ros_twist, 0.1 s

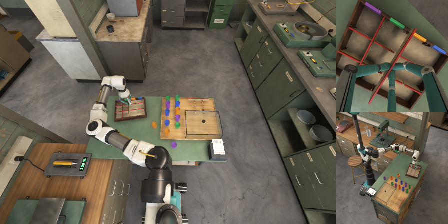R 344 -744 84, 2 -6 -100, -98 -19 0, 0, tips 0 -8 199, 4 3 199, -4 3 199. Base. Head -88 58. Camera -16 -80 1050, 2 -52 -85, -100 -3 0

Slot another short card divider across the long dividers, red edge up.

twist: {linear: {x: 0.000, y: 0.010, z: -0.020}, angular: {x: 0.00, y: 0.00, z: 0.00}}
gripper: {position: 0.016}
thumb: {thumb_x: 0.000, thumb_y: 0.000, thumb_z: 0.000}
index: {index_x: 0.000, index_y: 0.000, index_z: 0.000}
middle: {middle_x: 0.000, middle_y: 0.000, middle_z: 0.000}
cmd_vel: {linear: {x: 0.000, y: 0.000}, angular: {z: 0.00}}
head: {pan: 0.00, tilt: 0.00}
